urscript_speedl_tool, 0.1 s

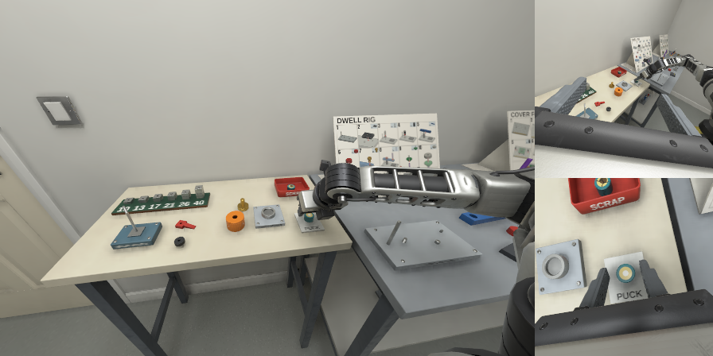R 128 360 411, -9 84 54, 99 1 16, 47. L -413 44 140, 74 19 65, 66 1 -75, 110. Base. Head -27 31. Camera 399, 0 51 86, 100 0 0

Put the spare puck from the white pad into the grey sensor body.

speedl(in_tool([-0.013, 0.000, 0.007, 0.00, 0.00, 0.00]), a=5) # right
rq_move(145) # right
speedl(in_tool([0.000, 0.000, 0.000, 0.00, 0.00, 0.00]), a=5) # left
rq_move(0) # left
set_base([0.000, 0.000, 0.00])
set_head([0.00, 0.00])
